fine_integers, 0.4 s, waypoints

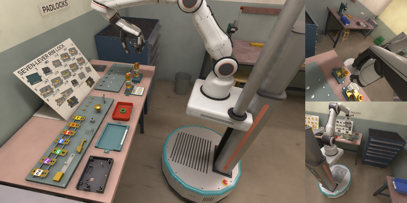R 585 6 1038, -2 -2 -100, -81 -58 3, 30, tips 22 41 177, 34 92 178, 9 92 178, -14 57 94, -31 55 85. Base. Camera 142 845 1443, 26 -72 -65, -93 -36 3
58473,597,103837,27700,-14245,-191,3048,2153,4055,17711,3362,9221,17792,863,9244,17768,-1408,5733,9374,-3051,5518,8455,0,0,0

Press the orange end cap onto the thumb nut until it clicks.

done
